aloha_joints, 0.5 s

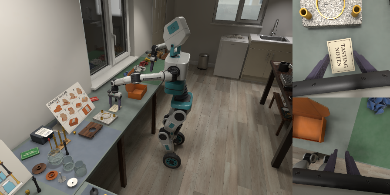R joints 117 68 -105 132 -82 88 -117, 358 -263 211, 13 0 -99, 0 -100 0, 28. L joints 92 32 -121 64 -82 67 -65, 574 311 14, 2 14 -99, 99 -12 0, 85. Torso joints 355. Base. Camera -145 1741 1064, 23 -83 -51, -96 -27 1
[1.603, 0.552, -2.119, 1.125, -1.435, 1.166, -1.133, 0.67, 2.048, 1.188, -1.830, 2.307, -1.436, 1.531, -2.043, 0.22, 0.355, 0.000, 0.000, 0.000]

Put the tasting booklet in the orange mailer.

[1.687, 0.586, -2.102, 1.190, -1.426, 1.238, -1.122, 0.62, 2.050, 1.190, -1.829, 2.309, -1.435, 1.532, -2.044, 0.22, 0.355, 0.000, 0.000, 0.000]
